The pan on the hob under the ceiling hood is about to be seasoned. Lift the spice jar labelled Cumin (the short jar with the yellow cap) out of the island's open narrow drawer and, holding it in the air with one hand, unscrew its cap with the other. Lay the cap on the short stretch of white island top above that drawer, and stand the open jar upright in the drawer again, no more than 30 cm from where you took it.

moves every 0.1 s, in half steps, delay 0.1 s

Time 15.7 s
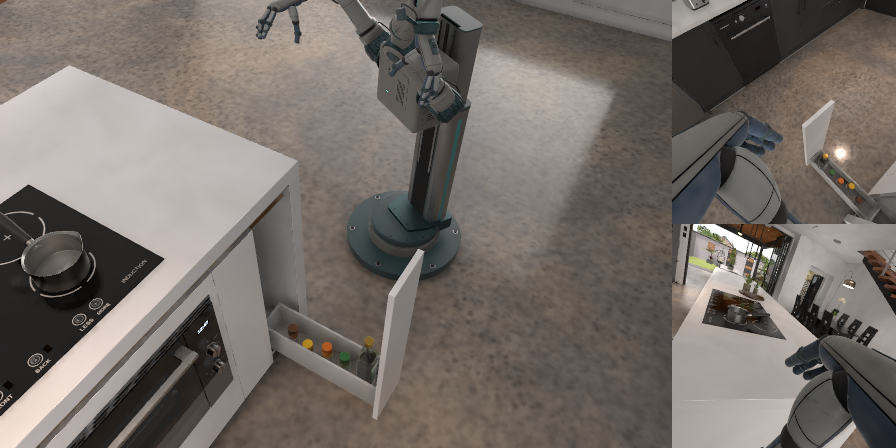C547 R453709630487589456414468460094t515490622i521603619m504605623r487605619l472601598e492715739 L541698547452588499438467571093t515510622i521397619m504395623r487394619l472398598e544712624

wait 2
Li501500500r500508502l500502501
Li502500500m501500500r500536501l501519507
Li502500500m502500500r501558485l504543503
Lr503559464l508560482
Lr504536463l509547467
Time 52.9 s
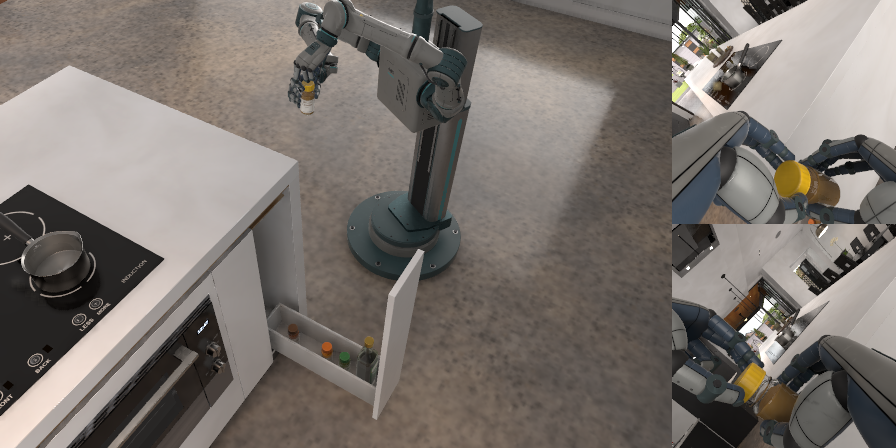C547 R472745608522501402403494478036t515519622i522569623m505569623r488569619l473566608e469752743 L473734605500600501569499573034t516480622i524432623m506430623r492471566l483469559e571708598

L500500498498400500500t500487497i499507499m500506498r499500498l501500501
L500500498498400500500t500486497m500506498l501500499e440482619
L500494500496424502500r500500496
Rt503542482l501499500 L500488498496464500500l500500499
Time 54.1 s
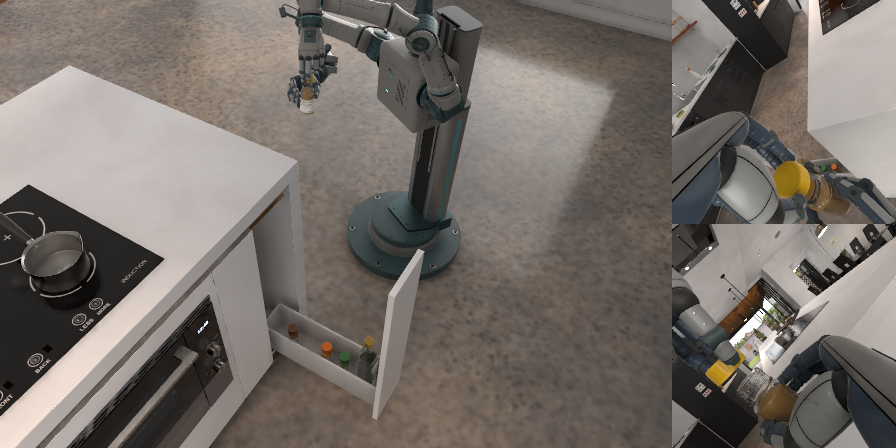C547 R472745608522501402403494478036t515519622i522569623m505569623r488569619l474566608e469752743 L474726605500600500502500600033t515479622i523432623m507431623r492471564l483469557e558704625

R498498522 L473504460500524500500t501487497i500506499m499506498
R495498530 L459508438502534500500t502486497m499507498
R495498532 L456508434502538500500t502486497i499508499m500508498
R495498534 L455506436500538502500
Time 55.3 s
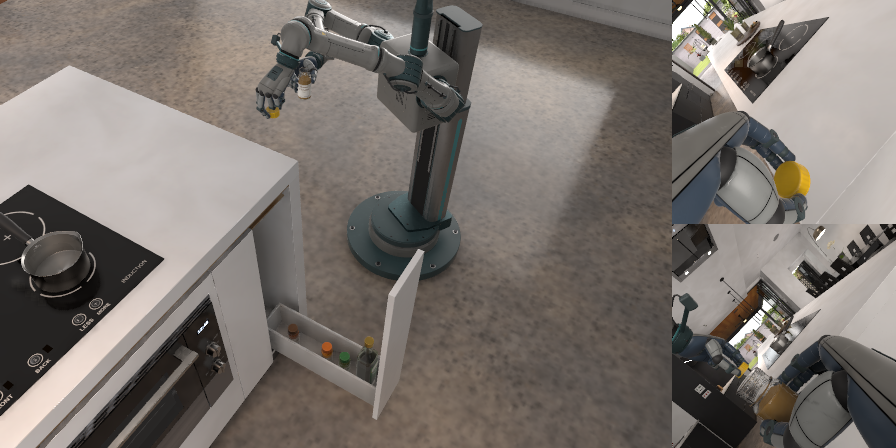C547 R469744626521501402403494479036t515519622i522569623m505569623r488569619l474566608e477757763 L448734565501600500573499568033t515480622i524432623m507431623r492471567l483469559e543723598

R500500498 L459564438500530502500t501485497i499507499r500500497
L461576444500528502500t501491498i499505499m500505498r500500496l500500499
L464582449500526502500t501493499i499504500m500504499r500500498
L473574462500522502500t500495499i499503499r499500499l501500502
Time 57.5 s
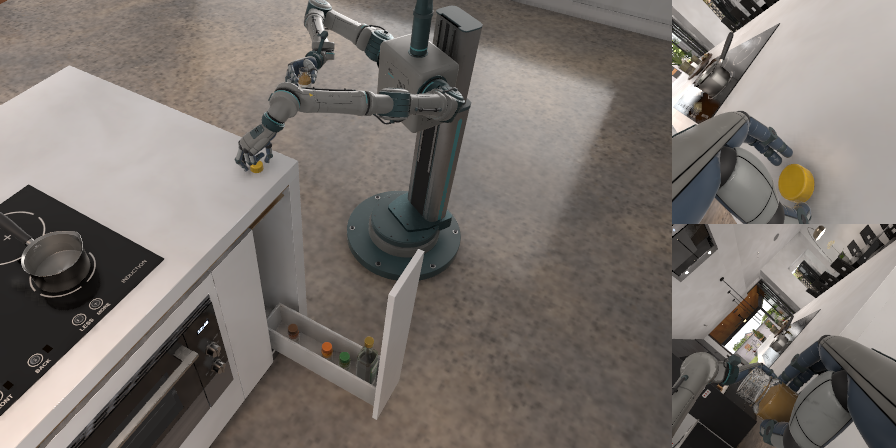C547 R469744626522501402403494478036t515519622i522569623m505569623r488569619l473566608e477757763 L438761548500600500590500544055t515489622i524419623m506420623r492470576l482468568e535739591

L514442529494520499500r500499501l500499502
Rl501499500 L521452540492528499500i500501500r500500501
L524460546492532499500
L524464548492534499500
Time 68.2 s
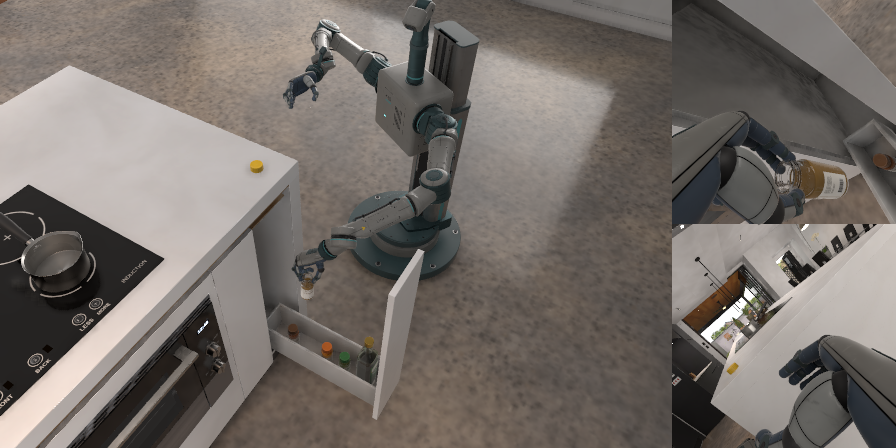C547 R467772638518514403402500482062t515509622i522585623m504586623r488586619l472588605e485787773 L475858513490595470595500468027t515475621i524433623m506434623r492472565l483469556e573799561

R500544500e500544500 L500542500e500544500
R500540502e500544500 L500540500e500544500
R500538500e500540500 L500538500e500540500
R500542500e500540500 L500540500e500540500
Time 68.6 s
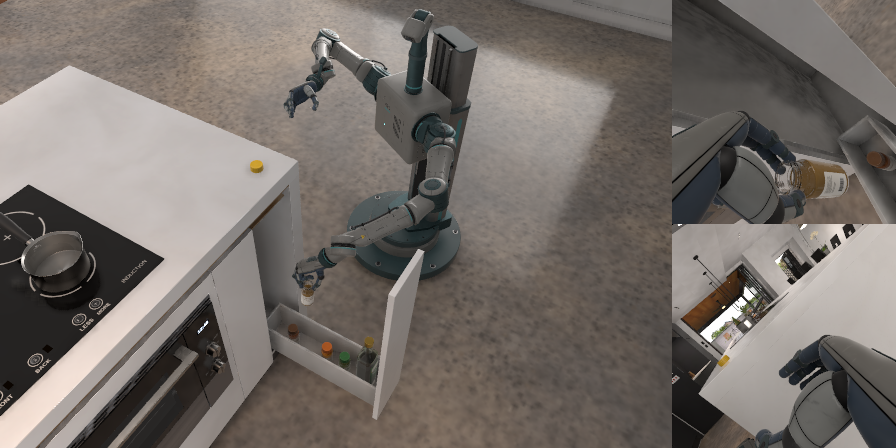C547 R467781638518514403402500482062t515509622i522585623m504586623r488586619l472588605e485796773 L475868513490595470595500468027t515476622i524434623m507435623r492472565l483469556e573808561

R500542500e500542500 L500540500e500542500
R500542500e500542500 L500542500e500542500
R500544500e500542500 L500542500e500542500
R500540500e500542500 L500540500e500540500
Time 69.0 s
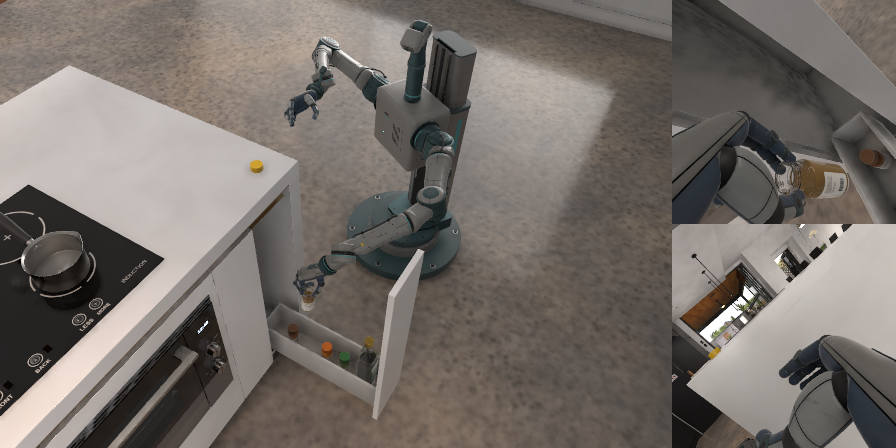C547 R467791638518514403402500482062t515509622i522585623m504586623r488586619l472588605e485806773 L475877513490595470595500468027t515476622i524434623m507435623r492472565l483469556e573818561

R500540502e500542500 L500540502e502542500
R500538500e500538500 L500538502e500538500
R500538500e500538500 L500538500e500538500
R502540500e500540500 L500538500e500540500
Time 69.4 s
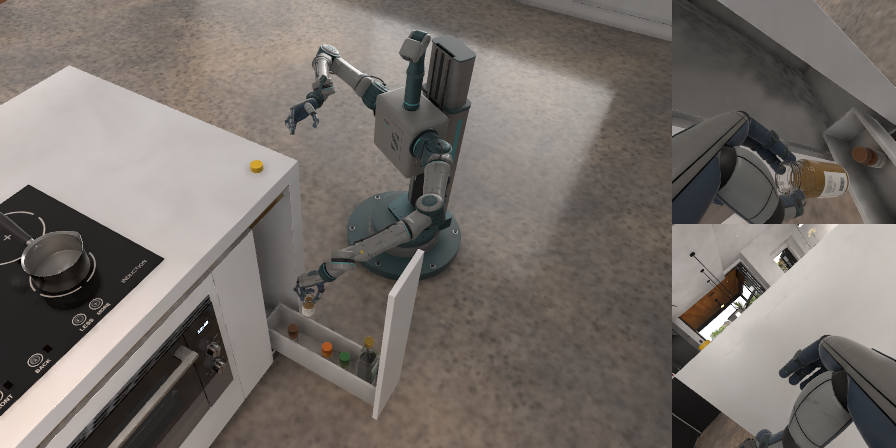C547 R467799638518514403402500482062t515509622i522585623m504586623r488586619l472588605e485815773 L474886513490595470595500468027t515476622i524434623m507435623r492472565l483469556e573826561

R500540500e500540500 L502538500e500538500
R500542500e500542500 L500540500t501488497i499506499m499504499e500540500
R500540500e500542500 L500540500e500542500
R500542500e500542500 L500540500e500544500
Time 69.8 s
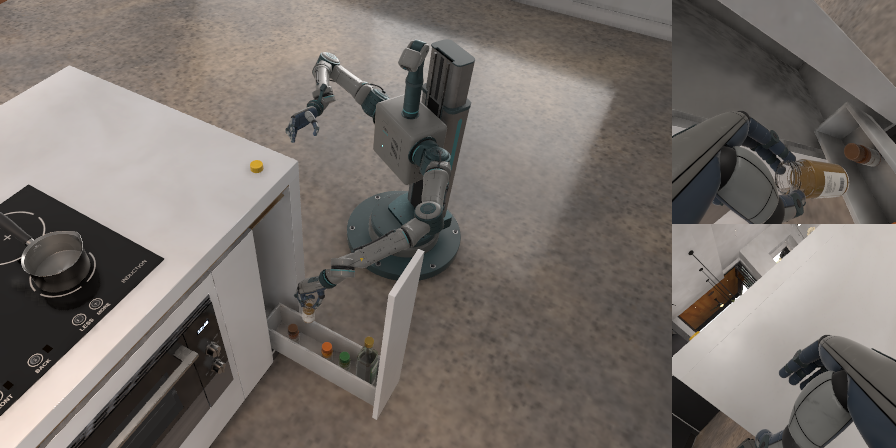C547 R467809638518514403402500482062t515509622i522585623m504586623r488586619l472588605e485824773 L475895513490595470595500468027t515476622i524433623m506435623r492472565l483469556e573835561

R500542500e500542500 L500540500t501487497i499509499m500507498e500544500
R500542500e500542500 L500542500e500542500
R500540500e500542500 L500540500e500542500
R500534500e500540500 L500532500t501488497e502538500
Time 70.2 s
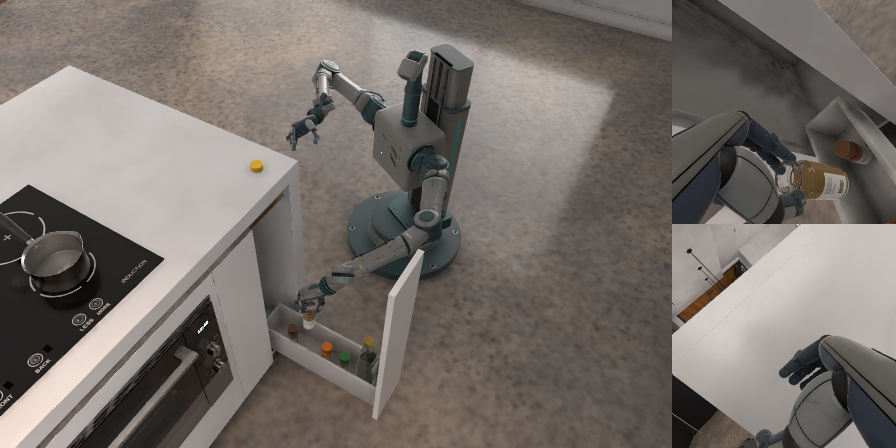C547 R467818638518514403402500482062t515509622i522585623m504586623r488586619l472588605e485833773 L475904513490595470595500468026t515476622i524434623m506435623r492472565l483469556e573845561

R500526500e500534500 L500524500t501489498i499506499m500505499e502532500
R500516502e500522500 L500516500t501491498m500504499e500522500
R500510502 L500508500t501492499i499505499
Lt501493499i499504499m500503499r500499499l501500502
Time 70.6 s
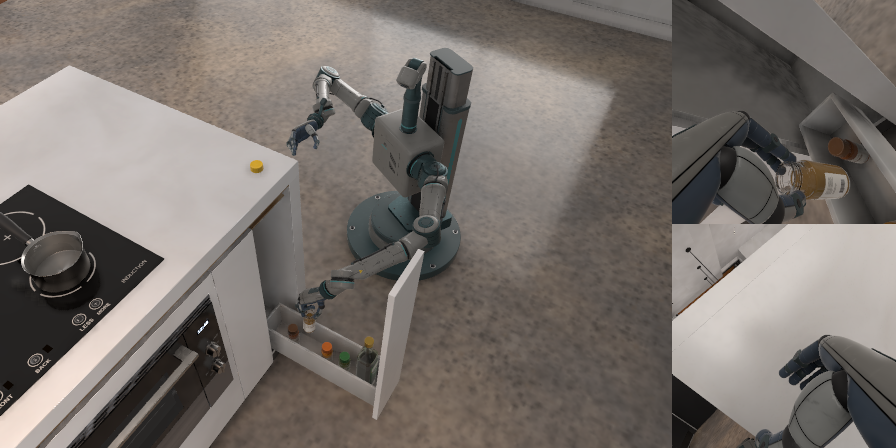C547 R466822638518514403402500482062t515509622i522585623m504586623r488586619l472588605e485838773 L474908513490595471595500468027t515477622i524434623m506435624r492472565l483469556e573850561

Lt501494499r500499500l501500503
Lt500495499i499503499m500502499r500499502l500500505
Lr500499503l500500505
Lt500492498i499504499m500503499
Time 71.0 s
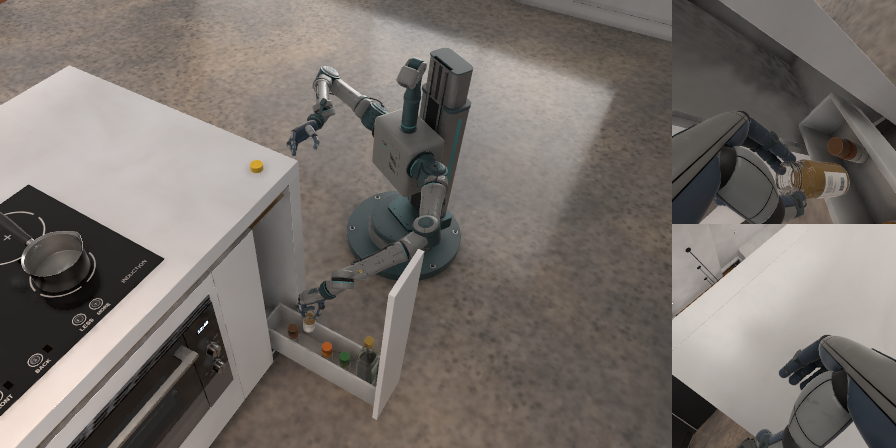C547 R466822638518514403402500482062t515509622i522585623m504586623r488586619l472588605e485838773 L475908513490595470595500468028t515477623i524433623m506435624r492470568l483469560e573850561

L500510502t501489497i499505499m500504498r500500499
L496534504494500495500t501485496i499507499m500506498r500500496l501500499
L494560503493500491500t501485496i499508499l501500498
R500500500 L494580503m499507498r499500496l501500497
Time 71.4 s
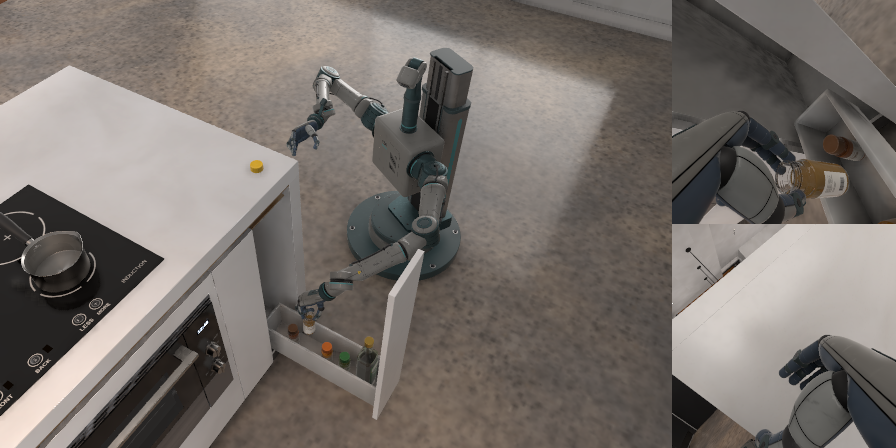C547 R466822638518514403402500482062t515509622i522585623m504586623r488586619l472588605e485838773 L474915514494594468595496468027t515475622i524433623m507435623r492470567l483469559e571851561

L498592502498500498500t501488497r499501496
L498592502t501490497i499507498m500506498
L500580500t500491498i499506499m500504498
L500568500t500492498i499505499
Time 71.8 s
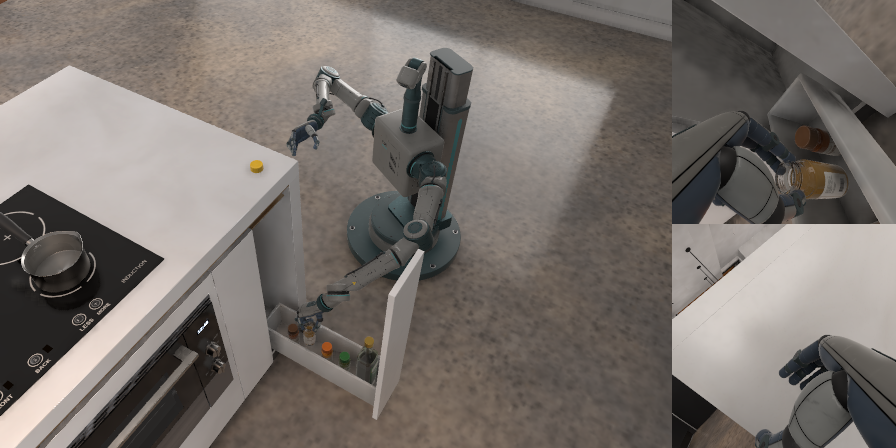C547 R467822638518514403402500482062t515509622i522585623m504586623r488586619l472588605e485838773 L474934514495594467595494468027t515476622i524433623m506435623r492471564l483469557e566859563

L500554500t501489497i499506499l500500501
L500542502t501488497m500505499
L500534502t501487496i499507498m500506498l501500500
L500526500
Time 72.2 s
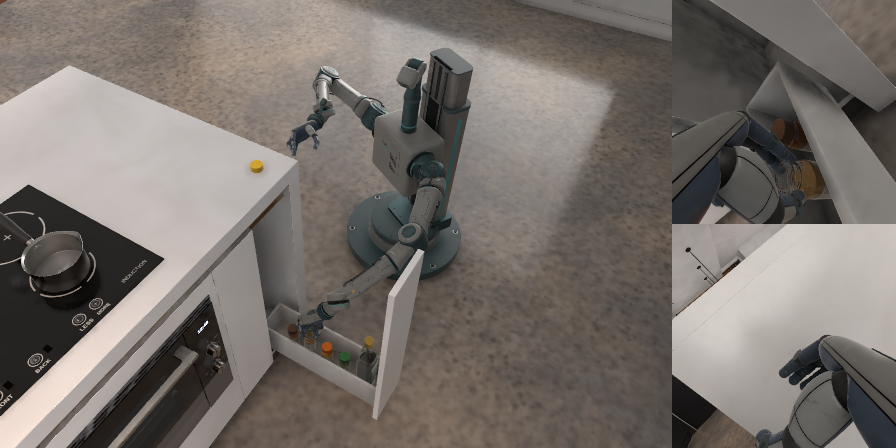C547 R467822638518514403402500482062t515509622i522585623m504586623r488586619l472588605e485838773 L474945514495594467595494468027t515476622i524433623m506435624r492471564l482469557e562865565

L500518500t501488497
Lt501486497i499508499m500507498
hold
hold
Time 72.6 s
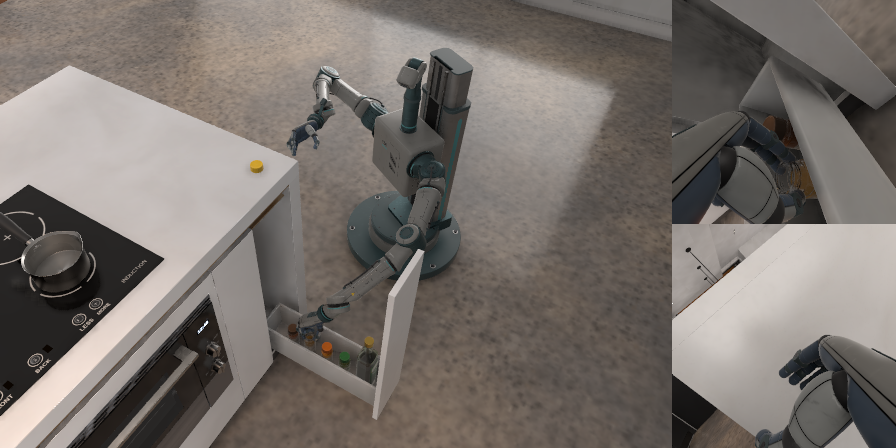C547 R467822638518514403402500482062t515509622i522585623m504586623r488586619l472588605e485838773 L474947514495594467595494468026t515475622i524433623m506435624r492471564l483469556e562866565

L500502500t501488497m500506498
Lt500491498i499506499m500505498
Lt500493498i499505499m500504498
Lt500495499i500503499m500502499l500500501
Lt500499500i500501500m500501500r500500499l500500501
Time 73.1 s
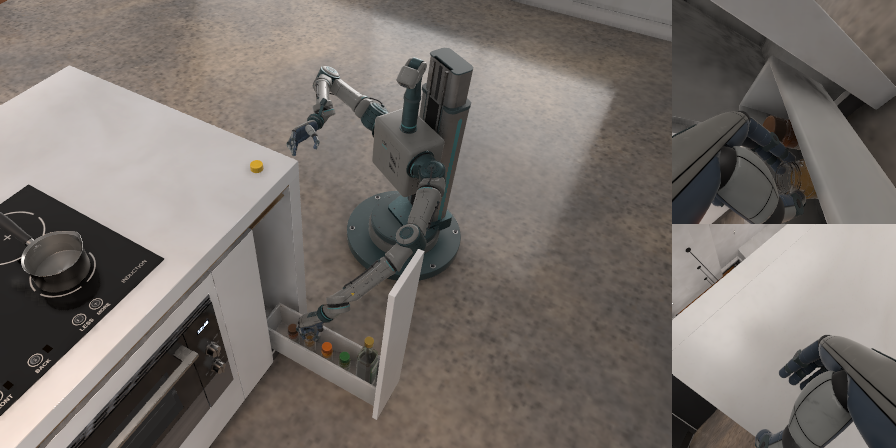C547 R467822638518514403402500482062t515509622i522585623m504586623r488586619l472588605e485838773 L474947514495594467595494468027t515477622i524434623m507435623r492471564l483469556e562866565

L500504500t500501500i500498500m500498500r501500500l501500500
Lt500503500i500496500m500496500r500499500l501500500
Lt501507500i500490500m500489500r500500502l500500502
Lt501510499i500487499m500487499r499499507l500501505
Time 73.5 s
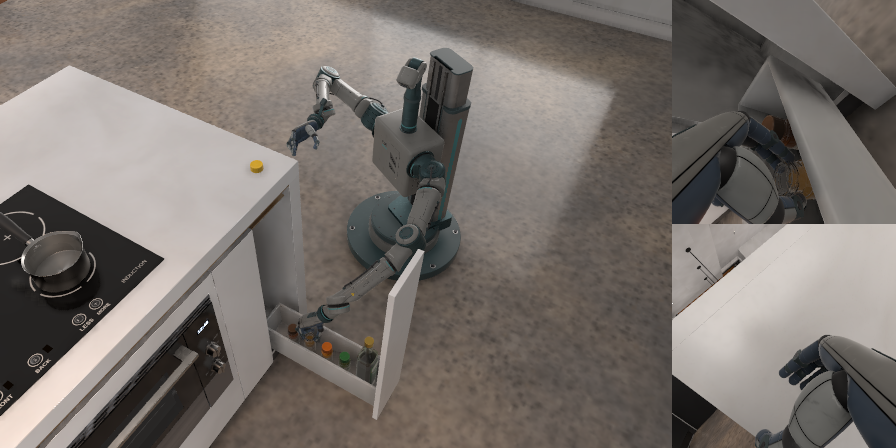C547 R467822638518514403402500482062t515509622i522585623m504586623r488586619l472588605e485838773 L474947514495594467595494468036t515480622i524428623m507430624r492471565l483469557e561867565

Lt500505500i500492500l500499507
Lt500501500m500496500l501500506
L500492500r500499503l500498507
L500476500t500498500i500501500r500499503
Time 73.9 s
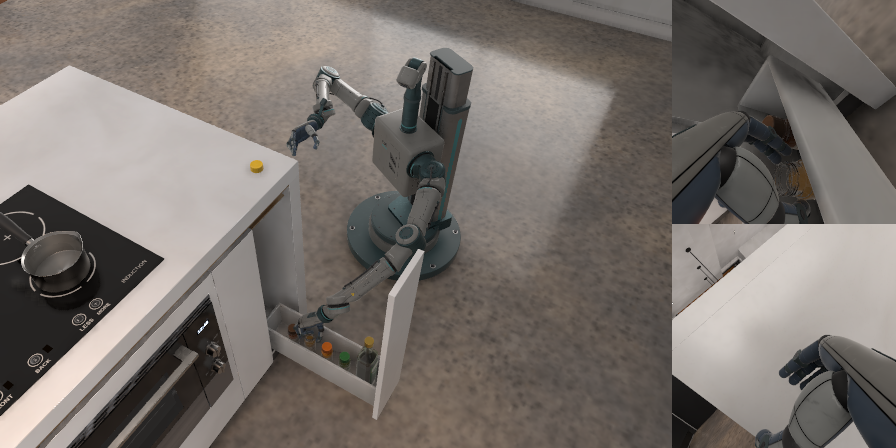C547 R467822638518514403402500482062t515509622i522585623m504586623r488586619l472588605e485838773 L474947514495594467595494468050t515485622i524420623m507420623r492470573l482469564e562866565

L500458500r500499503e519482490
L502442498r500499503l500499502
L504428500l500499502
L509416507r500500502
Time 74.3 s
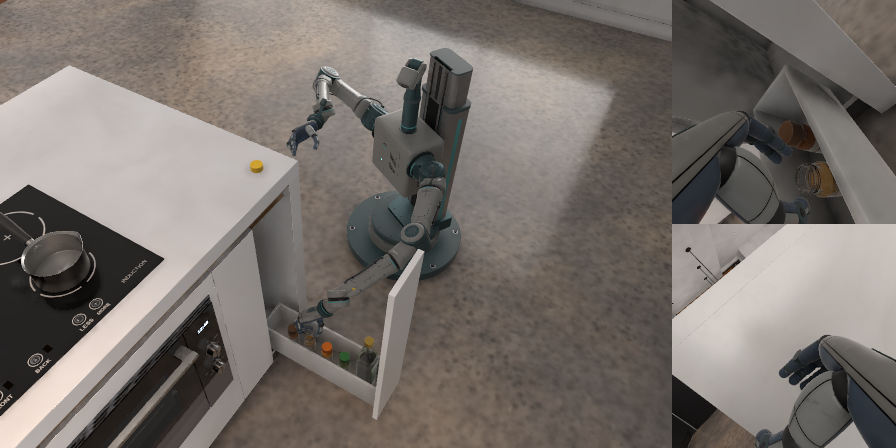C547 R467822638518514403402500482062t515509622i522585623m504586623r488586619l472588605e485838773 L474935514494594467595494468048t515484622i524421623m507420623r492469577l482468568e567860562

L519416514494500503500l500500502
L532420523483500509500
L545428532477502512500e603464489
L553436541475502514500
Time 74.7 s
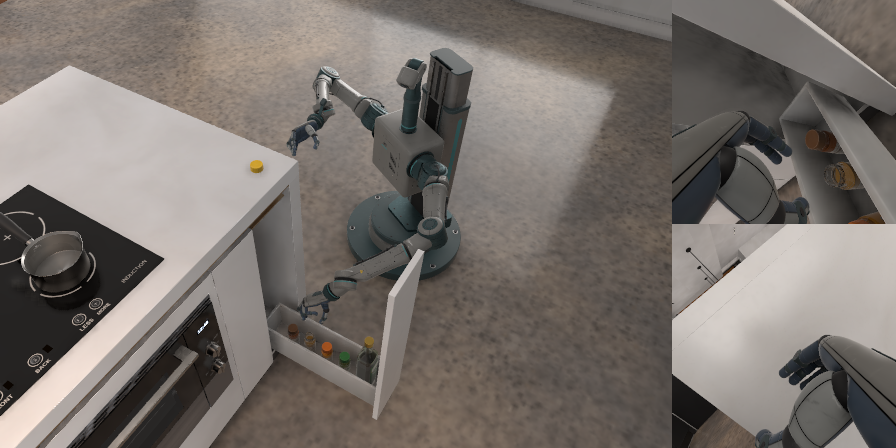C547 R467822638518514403402500481062t515509622i522585623m504586623r488586619l472588605e485838773 L480917519489589456595496468048t515484622i524421623m507420623r492469578l482468570e584849559

L553440543477502514500
L547446542479502514500
L535460531483500511500
L519478516
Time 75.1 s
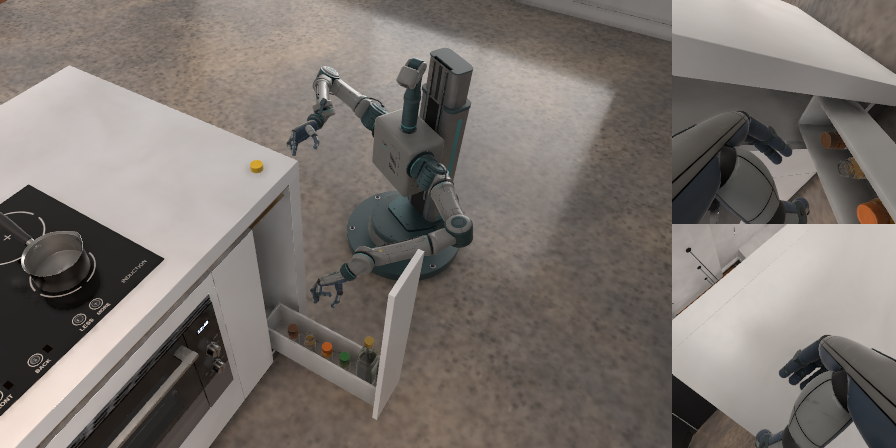C547 R467822638518514403402500481062t515509622i522585623m504586623r488586619l472588605e485838773 L490905527480579443595501468048t515484622i524421623m507420623r492469578l482468570e604850562

L504496502498500500500
hold
hold
hold
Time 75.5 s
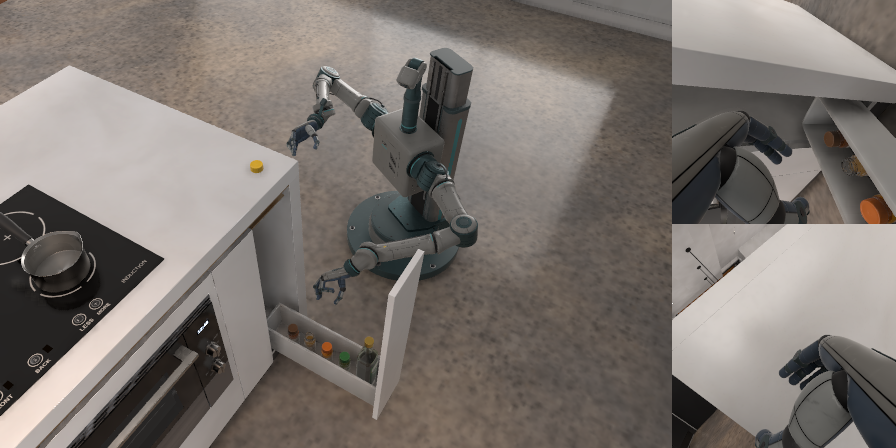C547 R467822638518514403402500482062t515509622i522585623m504586623r488586619l472588605e485838773 L490905527480579442595500468048t515484622i524421623m507420623r492469578l482468570e605850562

hold
hold
hold
hold
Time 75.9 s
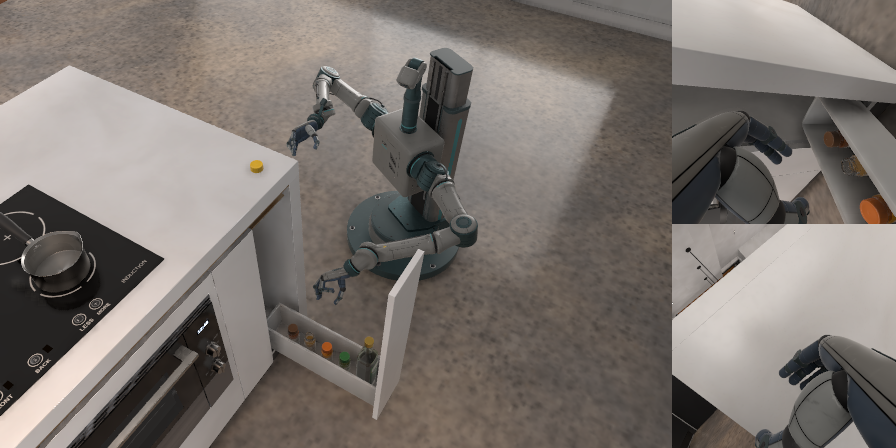C547 R467822638518514403402500482062t515509622i522585623m504586623r488586619l472588605e485838773 L490905527480579442595500468048t515484622i524421623m507420623r492469578l482468570e604850562

hold
hold
hold
hold
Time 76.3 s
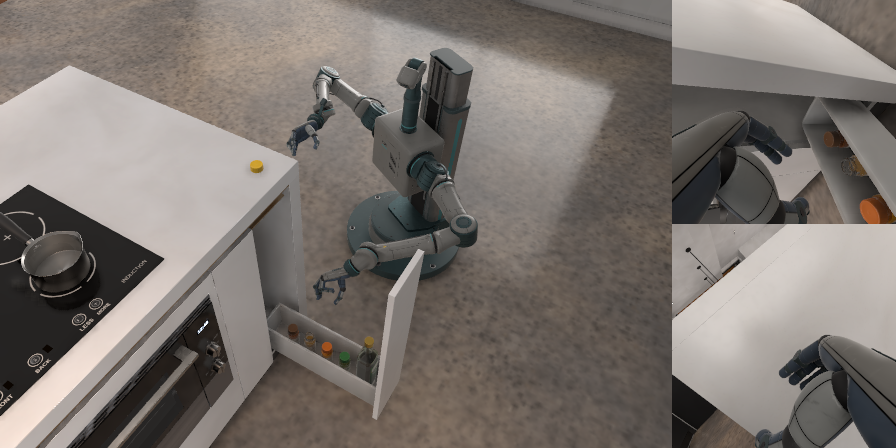C547 R467822638518514403402500482062t515509622i522585623m504586623r488586619l472588605e485838773 L490905527480579442595500468048t515484622i524421623m507420623r492469578l482468570e604850562

done
